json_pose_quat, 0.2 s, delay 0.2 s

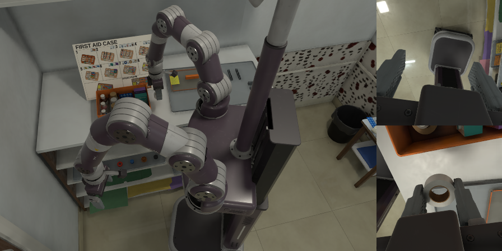R 330 -409 121, -3 3 -100, 33 -94 -4, 42. L 420 179 212, 0 0 -100, 0 -100 0, 94. Base. Camera 93 567 1168, 5 -60 -80, -99 -11 2
{"right": {"position": [0.330, -0.409, 0.121], "rotation": [0.019, -0.986, -0.166, 0.011], "gripper": 0.042}, "left": {"position": [0.420, 0.179, 0.212], "rotation": [0.001, -1.000, 0.000, 0.001], "gripper": 0.094}, "base": [0.000, 0.000, 0.000]}

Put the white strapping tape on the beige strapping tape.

{"right": {"position": [0.404, -0.374, 0.116], "rotation": [0.025, -0.986, -0.166, 0.003], "gripper": 0.032}, "left": {"position": [0.419, 0.179, 0.212]}}
